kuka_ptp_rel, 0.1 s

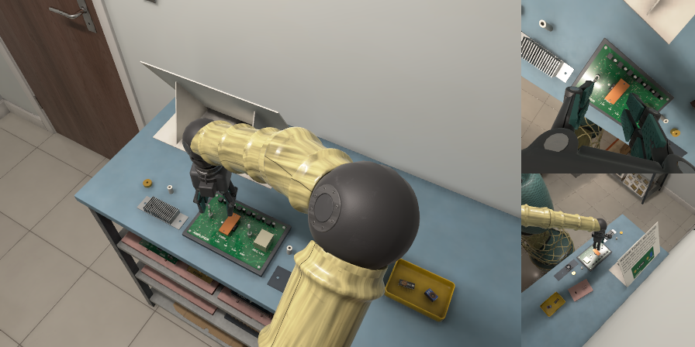R joints 144 16 36 108 -41 -55 47, 676 -51 117, 0 -1 -100, 6 -100 1, 57. Torso joints 523. Base. Camera 129 -306 997, 59 15 -79, 22 -98 -3

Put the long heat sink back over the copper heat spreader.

PTP_REL {A1 -1.53, A2 -0.33, A3 1.97, A4 -0.60, A5 -1.49, A6 -0.43, A7 -5.30}
SET_torso({t1 1.2})
